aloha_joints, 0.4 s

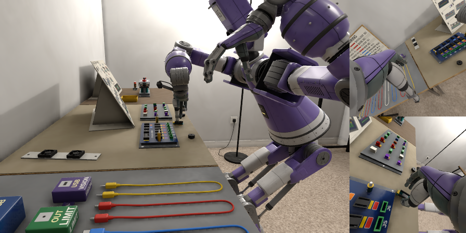R joints 142 6 -111 98 -69 106 10, 430 -33 40, 0 0 -100, -24 -97 0, 38, tips 15 20 124, 24 73 125, 6 73 125, -10 40 66. L joints 147 97 -61 127 100 -100 32, 348 367 259, 0 0 -100, -100 0 0, 96, tips 15 12 123, 21 -106 124, 4 -106 125, -13 -107 122. Torso joints 279. Base. Camera 565 965 317, -11 -96 -26, -99 12 1
[2.574, 1.694, -1.057, 2.219, 1.751, -1.751, 0.550, 1.00, 0.015, 0.012, 0.123, 0.021, -0.106, 0.124, 0.004, -0.106, 0.125, -0.013, -0.107, 0.122, 2.487, 0.108, -1.934, 1.711, -1.198, 1.850, 0.172, 0.39, 0.015, 0.020, 0.124, 0.024, 0.073, 0.125, 0.006, 0.073, 0.125, -0.010, 0.040, 0.066, 0.279, 0.000, 0.000, 0.000]

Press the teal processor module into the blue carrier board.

[2.574, 1.694, -1.057, 2.219, 1.751, -1.752, 0.550, 1.00, 0.015, 0.012, 0.123, 0.021, -0.106, 0.124, 0.004, -0.106, 0.125, -0.013, -0.107, 0.122, 2.456, 0.102, -1.951, 1.706, -1.220, 1.829, 0.185, 0.28, 0.015, 0.025, 0.124, 0.024, 0.069, 0.125, 0.006, 0.068, 0.125, -0.011, 0.040, 0.066, 0.279, 0.000, 0.000, 0.000]
